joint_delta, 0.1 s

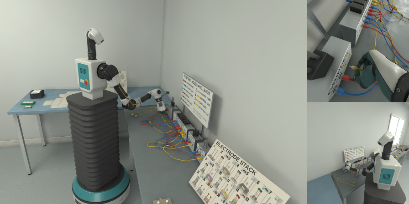R joints 23 7 76 -19 -96 138, 508 -383 45, 51 -2 -86, -63 -69 -35, 0, tips 18 34 107, 19 54 109, 7 45 62, -10 43 55, -22 42 50. Torso joints 419. Base. Camera -957 -1332 846, 74 56 -37, 61 -79 4

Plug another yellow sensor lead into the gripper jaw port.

R503502498503498499499t501511494i503487492m500500500r500500500l500500500 B500500500
